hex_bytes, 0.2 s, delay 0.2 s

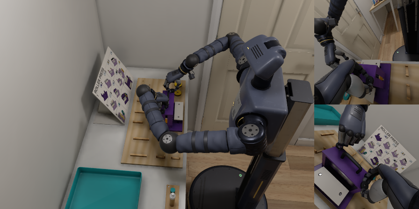R 85 1182 1215, 0 100 0, -100 0 -9, 19, tips 15 29 124, 24 63 125, 6 63 125, -9 41 57, -21 40 53. L 22 1180 1052, -1 100 1, -81 0 -59, 10, tips 16 -30 124, 15 -65 126, 6 -44 64, -10 -40 57, -21 -41 52. Base. Camera 2147, 0 73 68, 100 0 0

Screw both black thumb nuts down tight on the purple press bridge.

8008008007F47F476ABF17F97C68077FA83780880183180A8008008008008008007FE7FD80480180175FDB07FB8418077F67B5805800800800803810810800800800800800800
